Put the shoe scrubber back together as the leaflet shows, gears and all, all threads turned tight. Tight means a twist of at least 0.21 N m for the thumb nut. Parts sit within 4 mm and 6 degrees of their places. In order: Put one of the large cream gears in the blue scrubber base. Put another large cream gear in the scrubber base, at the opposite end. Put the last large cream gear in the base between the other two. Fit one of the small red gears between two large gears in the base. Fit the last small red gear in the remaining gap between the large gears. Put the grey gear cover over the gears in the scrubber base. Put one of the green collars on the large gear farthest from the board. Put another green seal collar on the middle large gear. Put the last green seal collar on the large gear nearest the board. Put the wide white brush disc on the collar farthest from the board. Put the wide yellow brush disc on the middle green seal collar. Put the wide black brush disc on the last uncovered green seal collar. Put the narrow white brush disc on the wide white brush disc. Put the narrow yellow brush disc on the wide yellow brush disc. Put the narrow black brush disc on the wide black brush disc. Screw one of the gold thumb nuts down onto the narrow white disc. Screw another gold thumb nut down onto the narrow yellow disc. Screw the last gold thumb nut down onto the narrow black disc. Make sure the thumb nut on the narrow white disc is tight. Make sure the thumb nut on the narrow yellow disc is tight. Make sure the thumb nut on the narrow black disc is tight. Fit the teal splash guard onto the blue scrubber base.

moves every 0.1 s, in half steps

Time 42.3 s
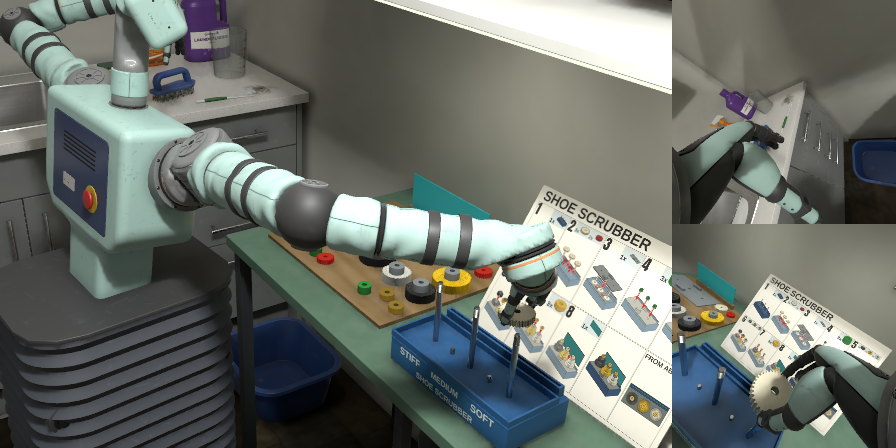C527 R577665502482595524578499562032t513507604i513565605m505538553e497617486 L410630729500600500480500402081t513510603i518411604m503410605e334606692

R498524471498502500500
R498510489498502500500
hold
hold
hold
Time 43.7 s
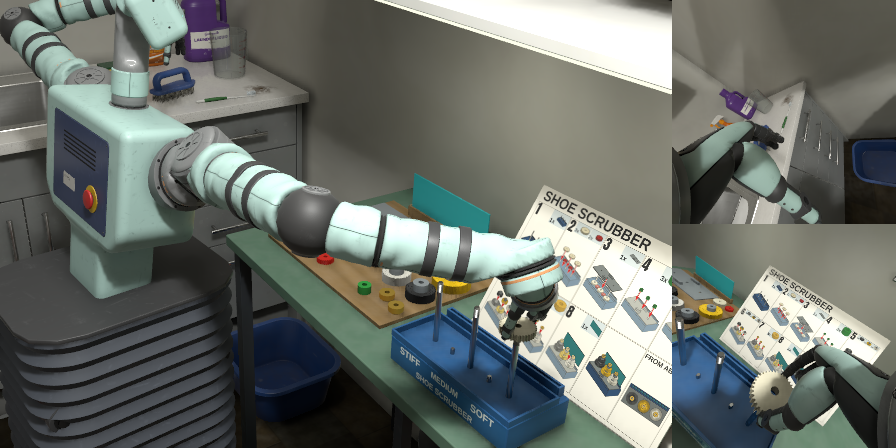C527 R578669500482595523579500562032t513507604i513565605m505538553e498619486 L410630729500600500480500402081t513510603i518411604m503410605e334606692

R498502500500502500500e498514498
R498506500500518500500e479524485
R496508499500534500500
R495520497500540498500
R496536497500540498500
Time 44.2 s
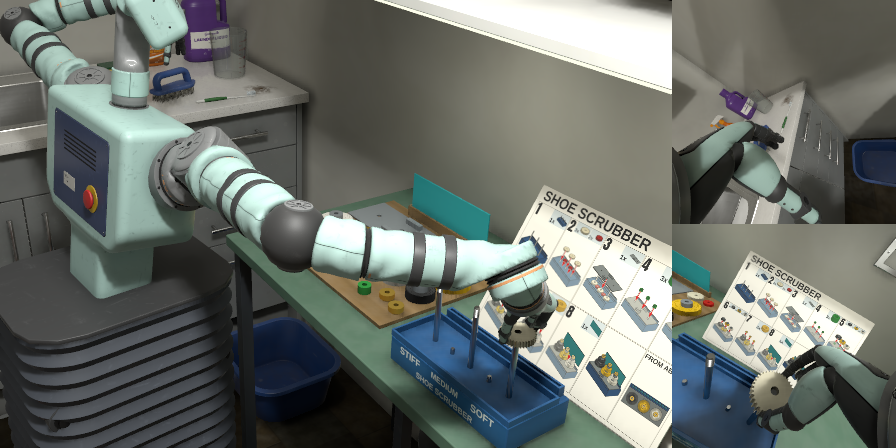C527 R578673500487596527590500544032t513507604i513565605m505538553e491623482 L410630729500600500480500402081t513510603i518411604m503410605e334606692

R496558497500540500500
R496574499500540500500
R496574499500536498500
R496564499500532498500e509482504
R496556497500534500500e527448518
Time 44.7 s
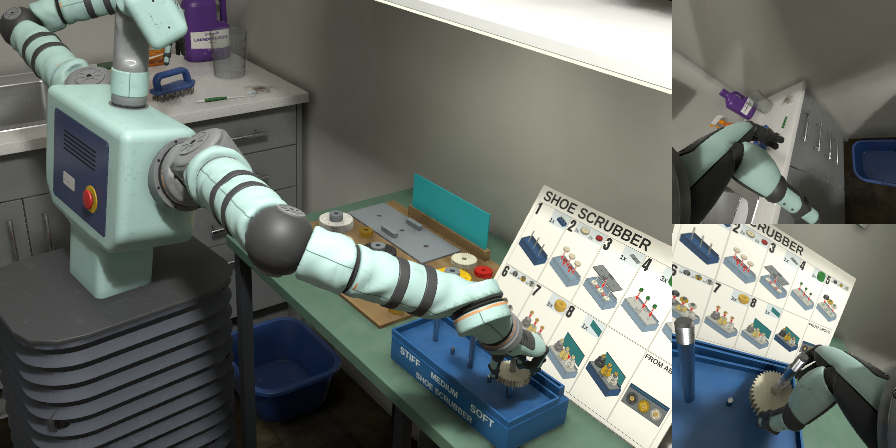C527 R578691500497595530600500510032t512507604i513565605m505538553e489622480 L410630729500600500480500402081t513510603i518411604m503410605e335606692

R497544495498538500500e536440526
R496532497498532500500
R498516502500516500500
R498504500
hold
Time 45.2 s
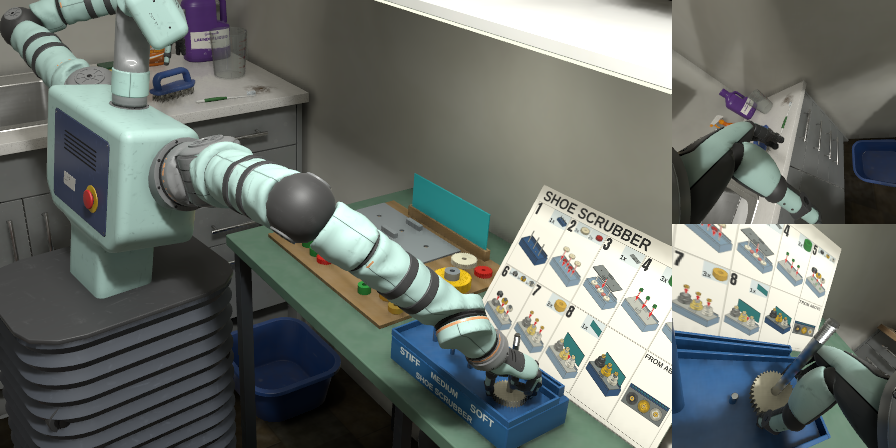C527 R577699499503595530599500488032t513507604i513565605m505538553e495614485 L410630729500600500480500402081t513510603i518411604m503410605e334606692

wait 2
Rt501516499i501485498
Rt500506500i500494500
Rt500499500i500501500
Rt500499500i500501500
Rt500499500i500502500
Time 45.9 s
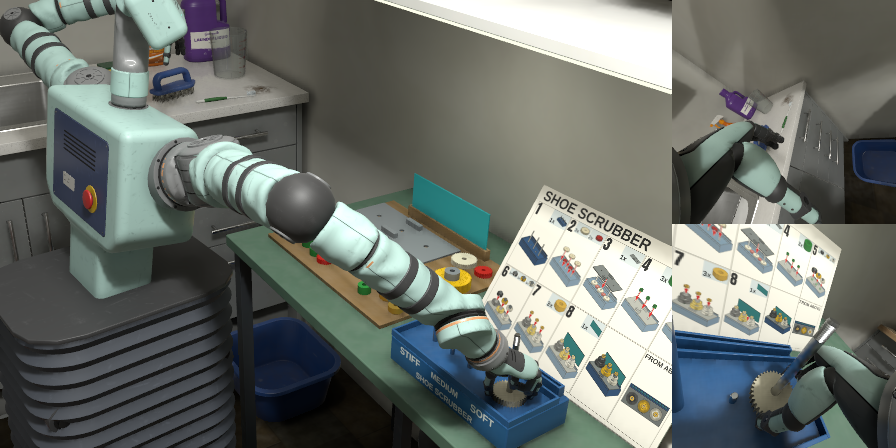C527 R577699499503596529599500488035t513505604i513566605m505538553e495614485 L410630729500600500480500402081t513510603i518411604m503410605e335606692

R498494500t500498500i500502500
R498472500t500496500i500507500m500500501
R498446500t500494500i500510500m500499505
R498412500t500496500i500508500m500498506
R497386504t499500500m500499506
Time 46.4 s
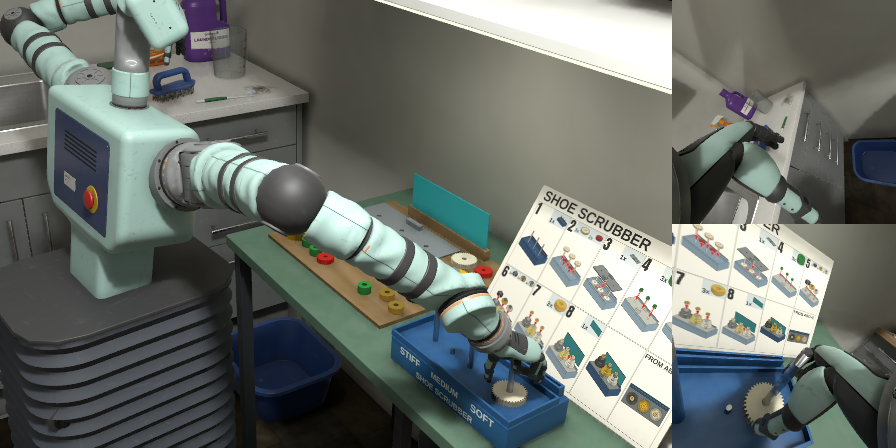C527 R578688499503596529599500488044t513499604i513576605m505536557e490609483 L410630729500600500480500402081t513510603i518411604m503410605e334606692

R498380522500498500500t500502500m500500505
R500392549500494500500
R503432586500488500500e499488504
R501472615500482500500m500500501
R498492626502480500500
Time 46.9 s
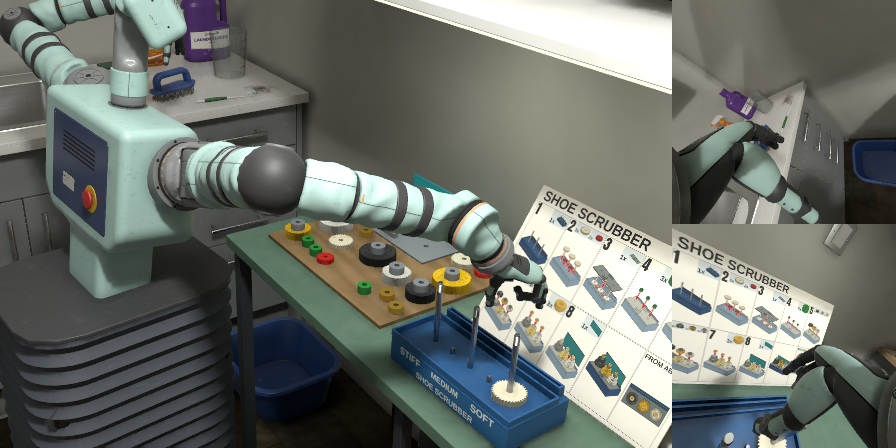C527 R578667517501596528600500496043t513501604i513577605m505536562e487603484 L410630729500600500480500402081t513510603i518411604m503410605e335606692

R492502629502480500500
R480506629502482500500
R470510625502482498500
R459516620502480498500
R449522616500478500500
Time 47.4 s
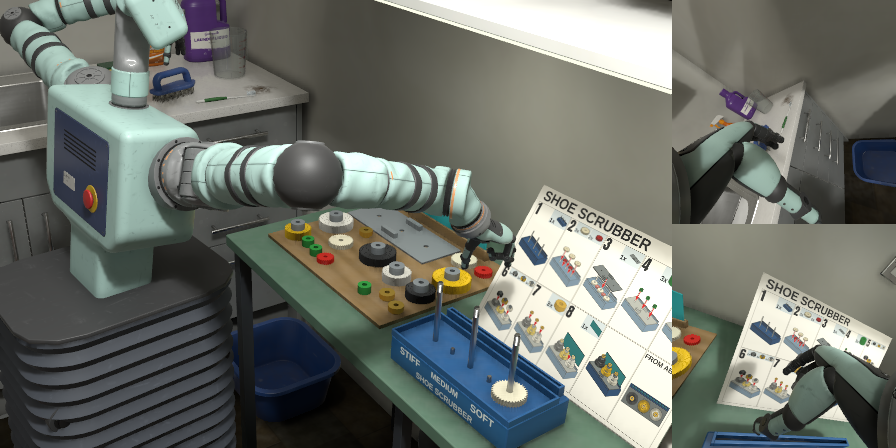C527 R572670552496596529599500514043t513501604i513577605m505536562e498605489 L410630729500600500480500402081t513510603i518411604m503410605e334606692

R444524615500478500500
R439526610502480500500
R433528607502482500500
R430530604502482500500
R430530602502480500500
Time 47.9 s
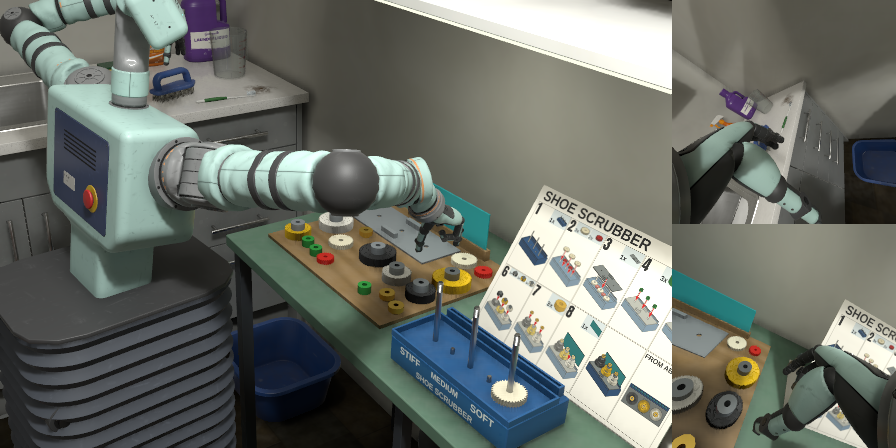C527 R555678583491596527594500533043t513501604i513577605m505536562e511611498 L410630729500600500480500402081t513510603i518411604m503410605e334606692

R432530602500480500500e560532564
R431530604500482500500
R430530604500482500500
R430530604502480500500
R430528604502480500500
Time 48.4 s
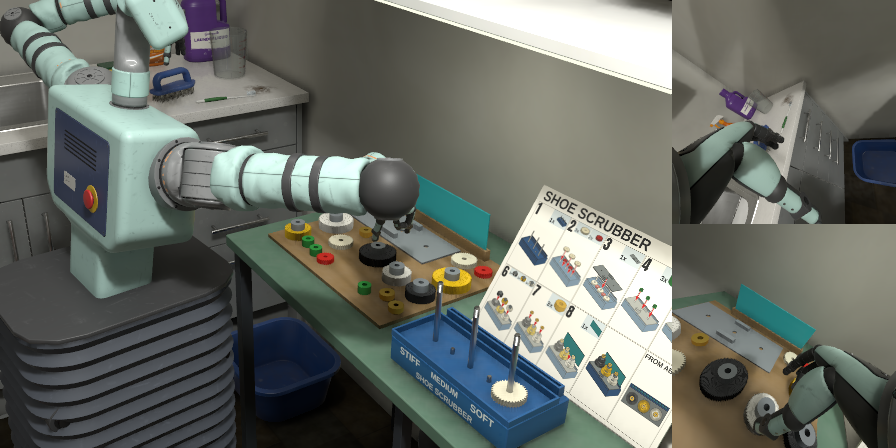C527 R535688612486596525587500550043t513501604i513577605m505536562e527622519 L410631730500600500480500402081t513510603i518411604m503410605e334606692

R432528602500482500500e537546606
R432530602500482500500e528542612
R433530596502482500500
R441530588502484500500
R459530559502488500500
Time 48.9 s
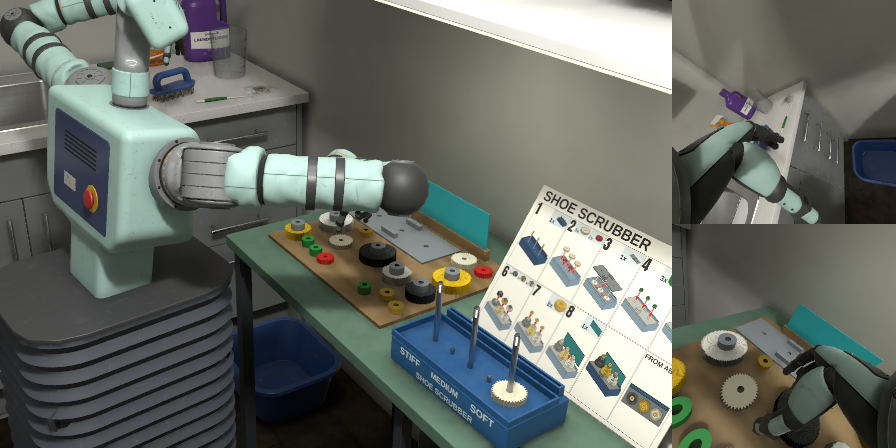C527 R517697640481596522577500564043t513501604i513577605m505536562e533634548 L410631730500600500480500402081t513510603i518411604m503410605e334607692

R477530530
R492518511
R500508500
R501502496
hold
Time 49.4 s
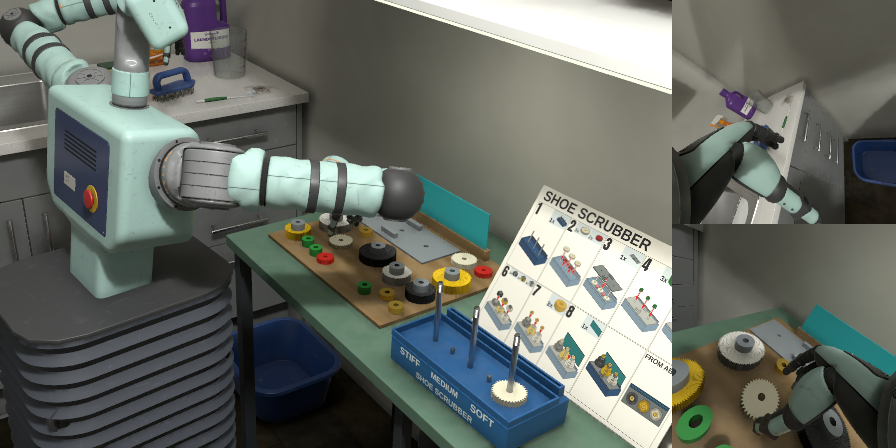C527 R514702645481596522576500566043t513501604i513577605m505536562e533639553 L410631729500600500480500402081t513510603i518411604m503410605e334607691

hold
R495514503
R492532509500498500500
R493536507
R496532501e496520511
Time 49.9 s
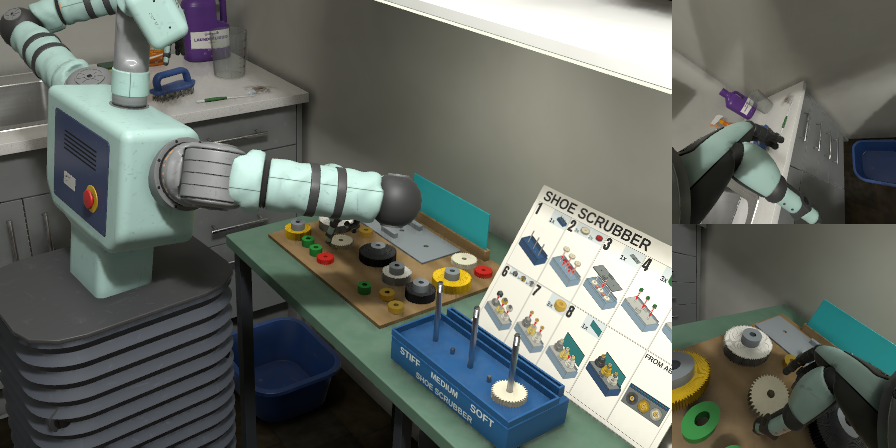C527 R513708646480596522575500566043t513501604i513577605m505536562e532644555 L410631730500600500480500402081t513510603i518411604m503410605e334607692

R500520498
R500508498
R498500498
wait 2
Rt500503500i500497500
Rt500505500i500495500
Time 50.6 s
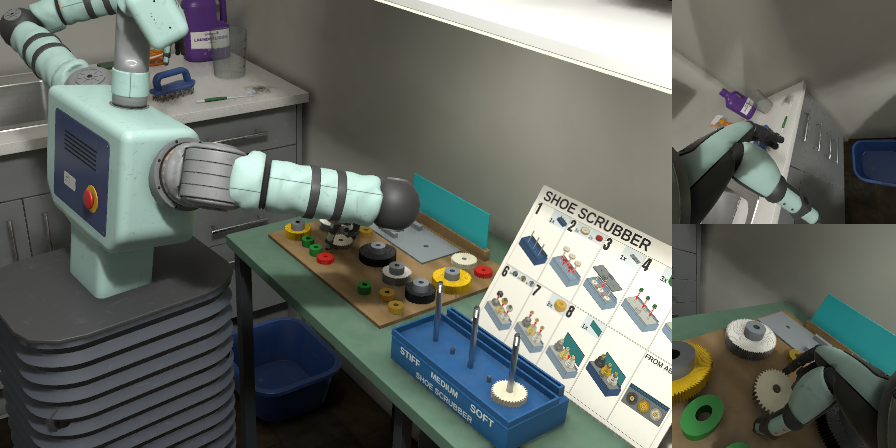C527 R513711646481596522575500566042t513501604i513576605m505536562e532645556 L410631730500600500480500402081t513510603i518411604m503410605e334607692

R498496498500502500500i500495500
Rt500504500i500495500
Rt500504500i500495500
Ri500495500
Rt500503500i500495500
Rt500503500
Rt500510499i501489499m500500498
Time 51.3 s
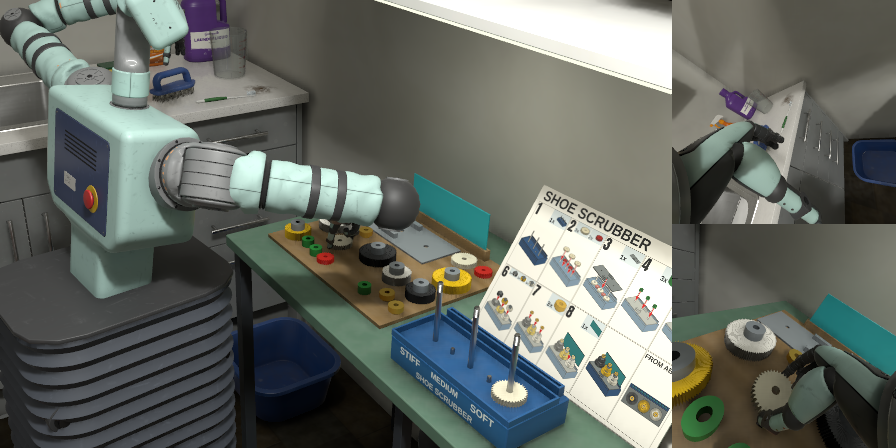C527 R513711646481596522576500566033t513507604i513569605m505536562e532646556 L410631730500600500480500402081t513510603i518411604m503410605e334607692

R501494496t501517499i502483498m500500497
R502474492t501518498i502483497
R505452485t501520498i502481497m500500497
R521438457m500500497
R535430428
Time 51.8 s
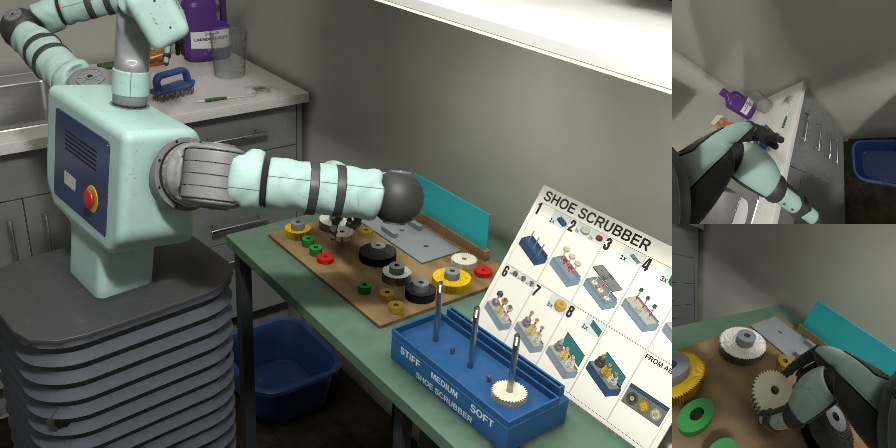C527 R515702642481596522576500565030t513509605i513567605m505536558e533639550 L410631730500600500480500402081t513510603i518411604m503410605e334607692

R546434407m500500497e496430399
R550442398e484430390
R550446394500502500500
R550448394m500501498
R552446396
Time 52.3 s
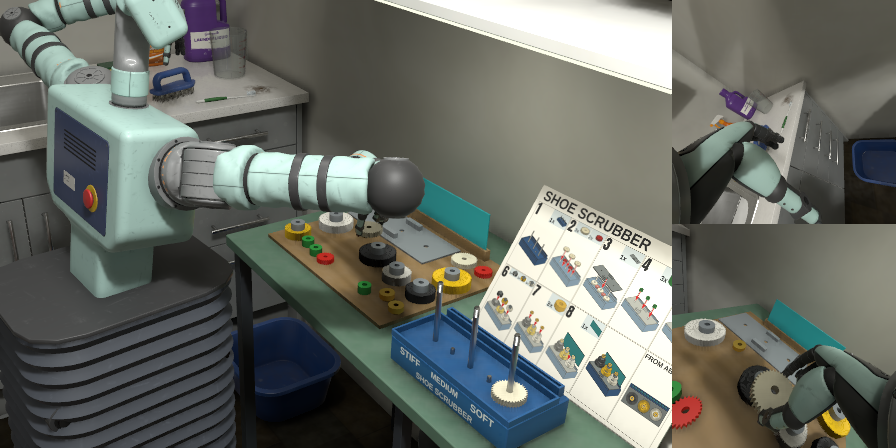C527 R528686615482596523576499565030t513509605i513567605m505537555e527621519 L410631729500600500480500402081t513510603i518411604m503410605e334606691

R552446396498502502500
R550446394
R550446394
R549448392500502500500
R547452389
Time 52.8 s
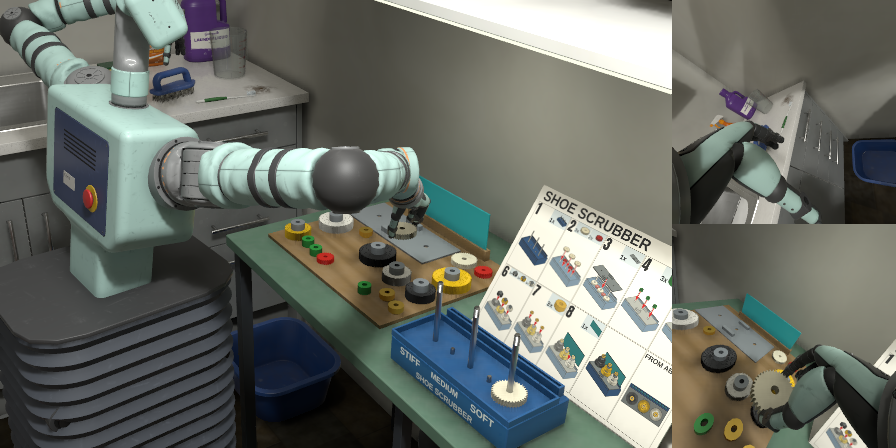C527 R542672586482596523577500564031t513509605i513567605m505537553e507608495 L410630729500600500480500402081t513510603i518411604m503410605e334606692

R542456386500502500500
R538462383e429488457
R529472379498502500500e433500460
R519482377t502519497m500501499e436506464
R513492380
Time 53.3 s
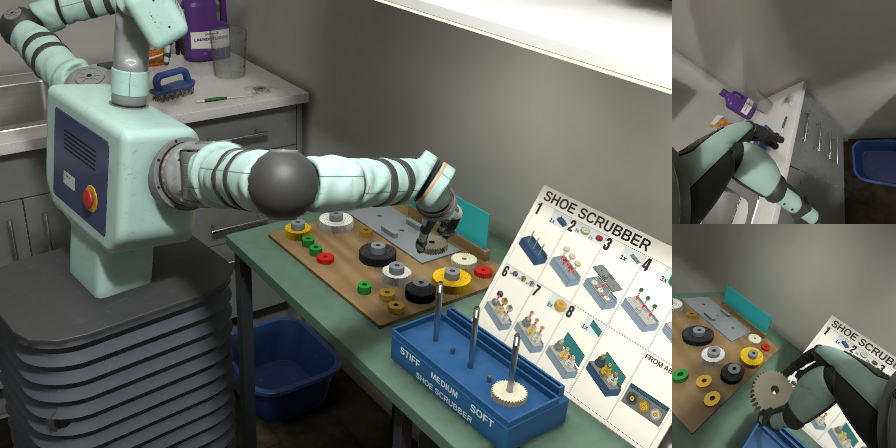C527 R551664554482596523578500562031t513509605i513567605m505538553e487605483 L410630729500600500480500402081t513510603i518411604m503410605e334606692

R508502391500502500500
R503516427
R500524461
R499516484498500502500
hold
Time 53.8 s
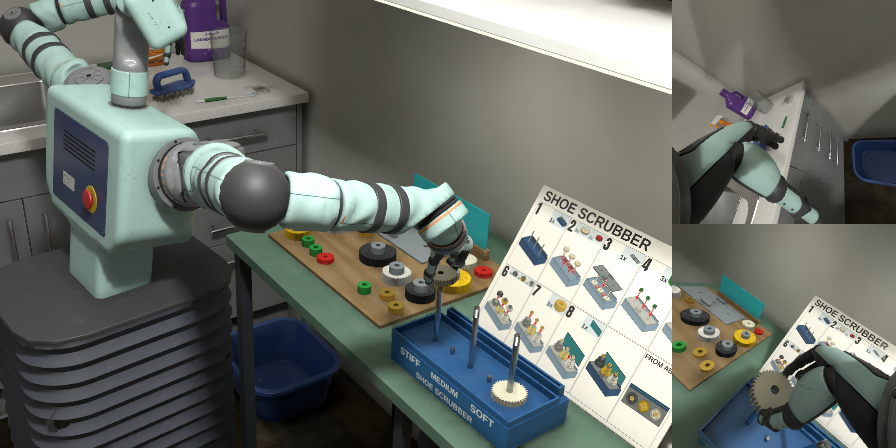C527 R553668537482596523579500562031t513509605i513567605m505538553e480607480 L410630729500600500480500402081t513510603i518411604m503410605e335606692

hold
hold
hold
hold
hold
hold
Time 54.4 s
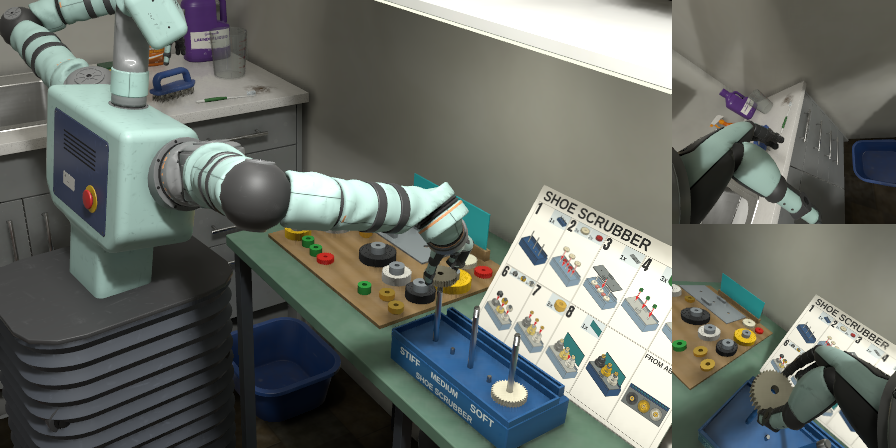C527 R553668537482596523579500562031t513509605i513567605m505538553e481607480 L410630729500600500480500402081t513510603i518411604m503410605e334606692

hold
R500498500
R502500500
R502502500
R500504500
R498504500
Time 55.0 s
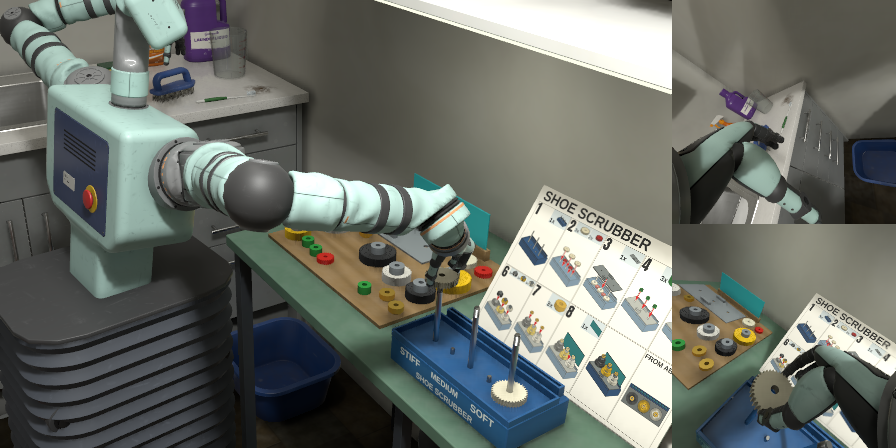C527 R553669537482596522579500562031t513509605i513567605m505538553e482607480 L410630729500600500480500402081t513510603i518411604m503410605e334606692

R498508500
R498522500
R498538500
R498560500
R498576498
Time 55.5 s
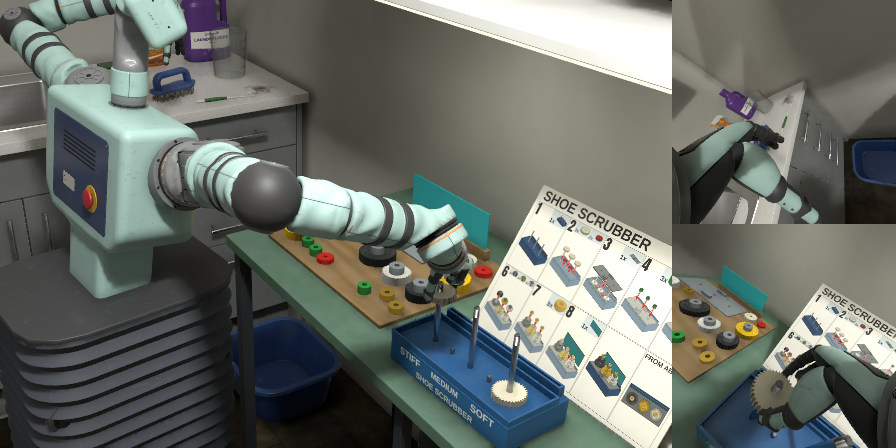C527 R553679537482596523579500562031t513509605i513567605m505538553e485609481 L410630729500600500480500402081t513510603i518411604m503410605e334606692

R498582498
R498578500
R498560500
R498538498
R498520498
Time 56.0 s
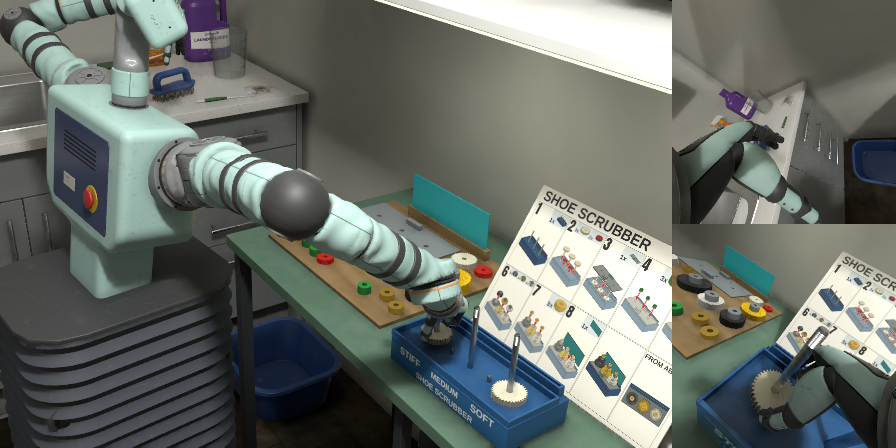C527 R553698537482596523579500562031t513509605i513567605m505538553e493612484 L410630729500600500480500402081t513510603i518411604m503410605e334606692

R498508500
hold
hold
Rt502515499i500486498
Rt501505500i500495500
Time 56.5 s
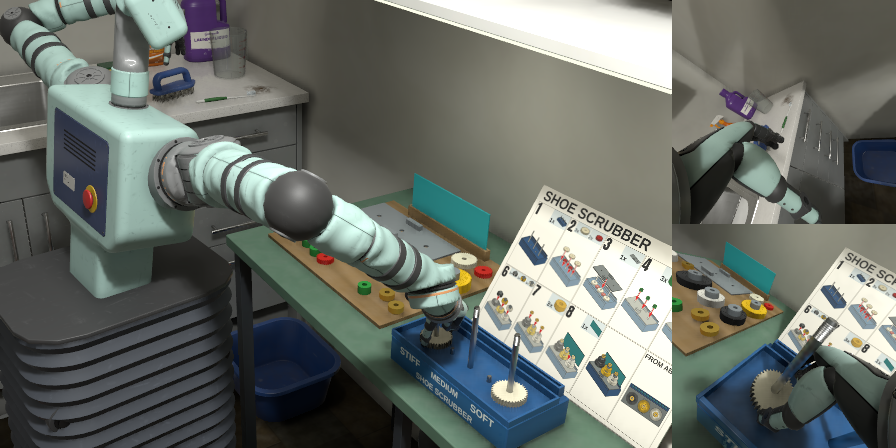C527 R553699537482596523579500562032t514508605i513567605m505538553e494613484 L410630729500600500480500402081t513510603i518411604m503410605e334606692

Rt500499500i500501500
Rt499499500i501501500
Rt500498500i501502500
R498494500t500498500i501502500
R498478500t500495500i500506500m500499501
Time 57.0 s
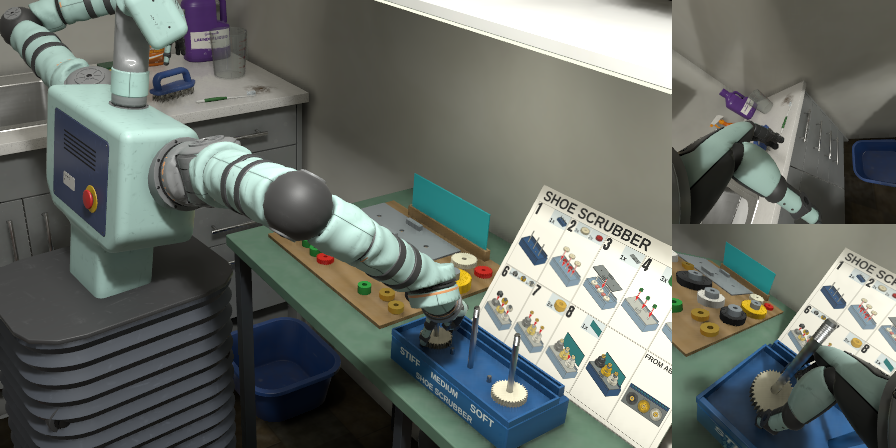C527 R553699537482596523579500562036t514506605i514570606m505538553e494613484 L410630729500600500480500402081t513510603i518411604m503410605e334606692

R498454498t499495500i499506500m500499505
R496424499t499497500m500498506
R496402501m500499506e457486483
R498396500m500500505
R500400500t500501500m500500504
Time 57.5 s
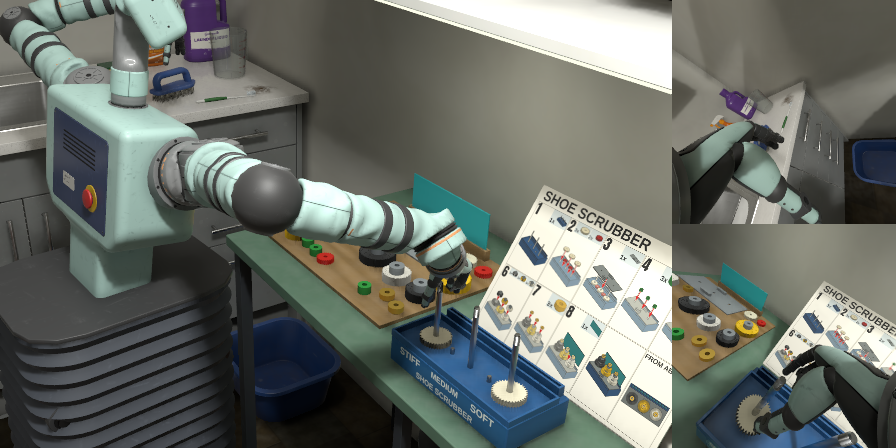C527 R553676537482596522579500562042t513502605i513576606m505536560e484609481 L410630729500600500480500402081t513510603i518411604m503410605e334606692

R500422500
R498450500
R498474502
hold
hold
hold
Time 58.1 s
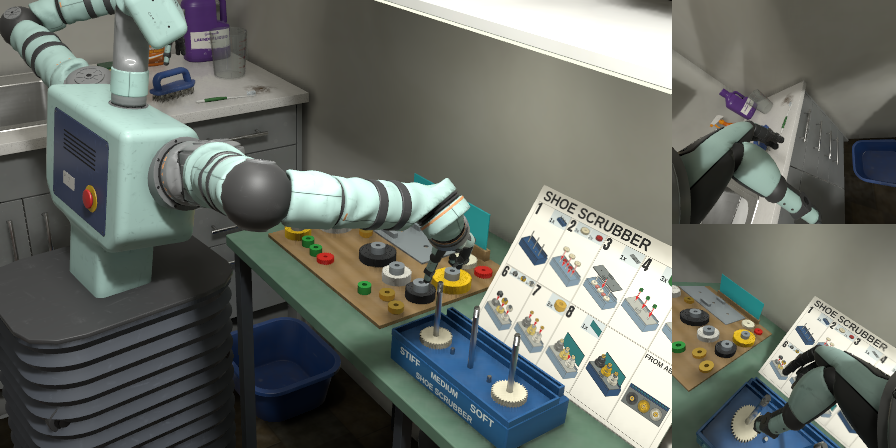C527 R553667537482596522579500562041t513502605i513576606m505536562e481607480 L410630729500600500480500402081t513510603i518411604m503410605e334606692

R498480498
R498466500
R498464500
R498468500
R498480500
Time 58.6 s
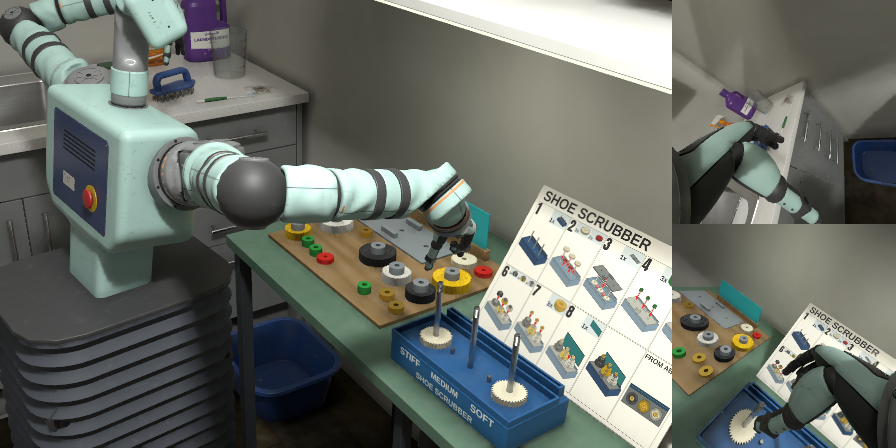C527 R553660537482596522579500562041t513502605i513576606m505536562e479606480 L410630729500600500480500402081t513510603i518411604m503410605e334606692

hold
hold
hold
R498496500 B505500500
B511499500
B511498500
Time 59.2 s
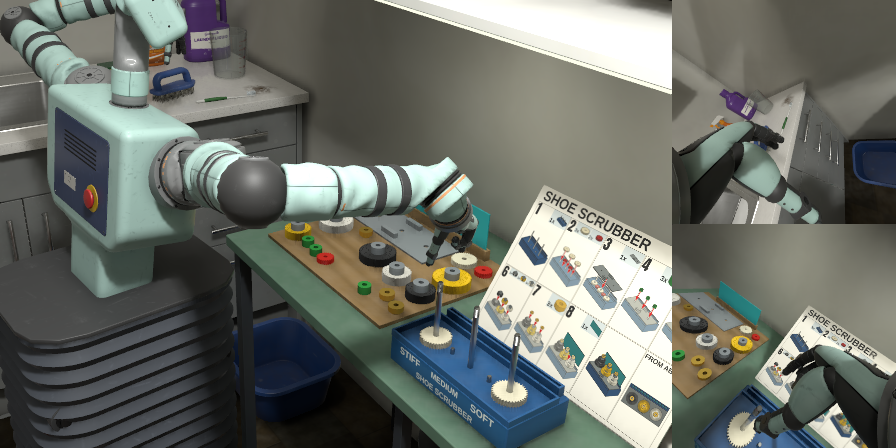C527 R554659538482596523579500562041t513502605i513576606m505536562e481606481 L411630730500600500480500402081t513510603i518411604m503410605e336606693

L505500503
hold
hold
hold
hold
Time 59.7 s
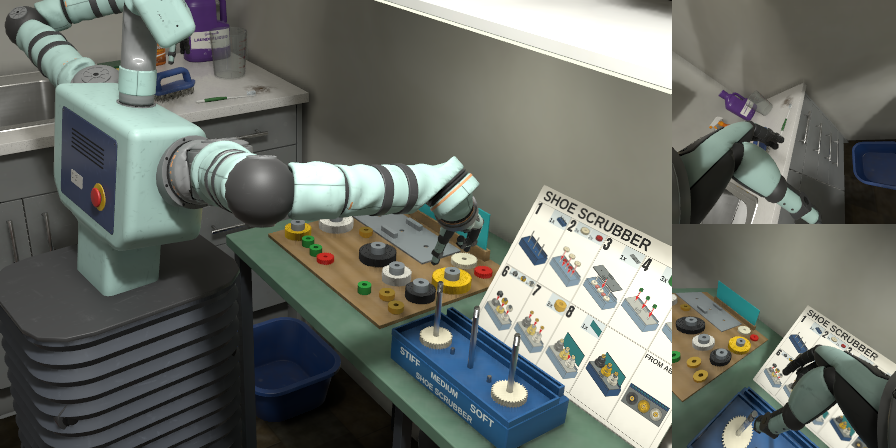C527 R556659539482596523579500562041t513502605i513576606m505536562e482606481 L412630731500600500480500402081t513510603i518411604m503410605e337606693

hold
hold
hold
hold
hold
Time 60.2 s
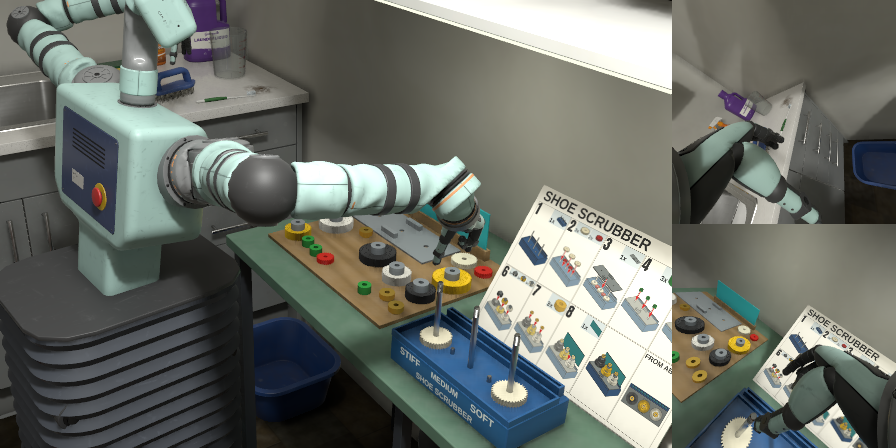C527 R556659539482596522579500562041t513502605i513576606m505536562e482606482 L413630731500600500480500402081t513510603i518411604m503410605e337606693

R502496521500506500500t500499500i500501500
R511496547498516500500
R519502575496524499500
R523508599494530499500
R523520607496532499500
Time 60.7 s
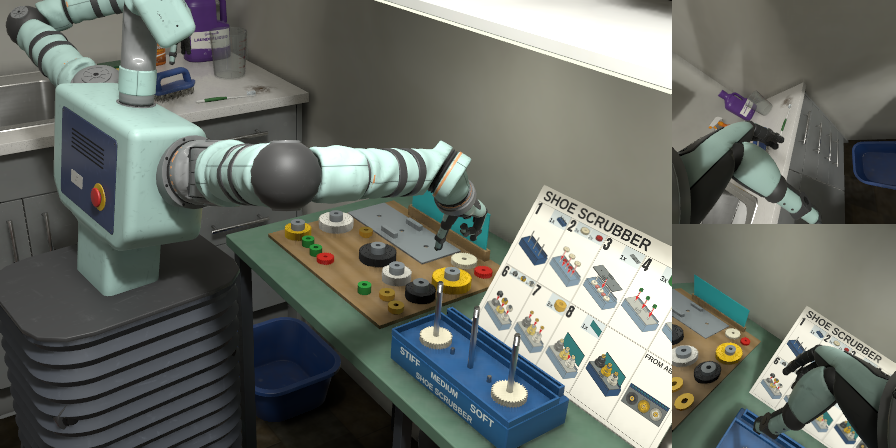C527 R560660555485596522588502548042t513502605i513577606m505536562e492602487 L413631731500600500480500402081t513510603i518411604m503410605e338606694

R521532606496532497500
R520540600495538497500
R521544596495544497500
R524548601495546497500
R525552605495546497500e599558604
